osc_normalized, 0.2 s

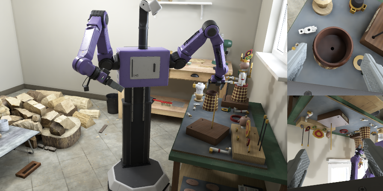R 416 -216 380, -9 80 -60, -96 -22 -14, 94. L 3 596 210, -55 15 -82, 26 96 0, 94. Base. Camera 1547 -351 750, -91 22 -34, 23 97 3

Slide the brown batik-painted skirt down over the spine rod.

[0.000, 0.000, 0.000, 0.000, 0.000, 0.000, -1.00, 0.000, 0.000, 0.000, 0.000, 0.000, 0.000, -1.00, 0.000, 0.000, 0.000]
